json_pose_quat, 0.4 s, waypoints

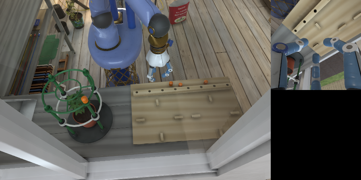R 430 253 238, 4 0 -100, 94 33 4, 39, tips 0 -27 147, 24 14 146, -24 14 147. Base. Camera 918 180 887, -54 -3 -84, 5 100 -7
{"arm": {"position": [0.430, 0.253, 0.238], "rotation": [0.015, 0.577, 0.817, 0.013], "gripper": 0.039, "thumb": [0.000, -0.027, 0.147], "index": [0.024, 0.014, 0.146], "middle": [-0.024, 0.014, 0.147]}, "base": [0.000, 0.000, 0.000]}

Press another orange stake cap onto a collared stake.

{"arm": {"position": [0.378, 0.349, 0.141], "rotation": [0.022, 0.663, 0.748, 0.022], "middle": [-0.023, 0.014, 0.147]}}
